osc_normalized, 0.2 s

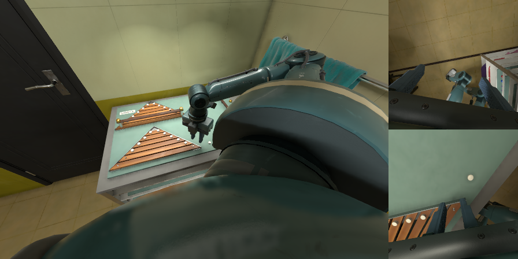R 287 -338 60, 0 0 -100, -99 -15 0, 28. L 302 435 238, 1 0 -100, 52 -85 0, 110. Base. Head -51 48. Camera 79 -61 502, 42 -52 -75, -78 -63 0

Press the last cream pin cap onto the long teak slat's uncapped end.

[-0.160, -0.183, -0.007, 0.000, 0.000, 0.000, 0.49, 0.000, 0.000, 0.000, 0.000, 0.000, 0.000, -1.00, 0.000, 0.000, 0.000, 0.000, 0.000]
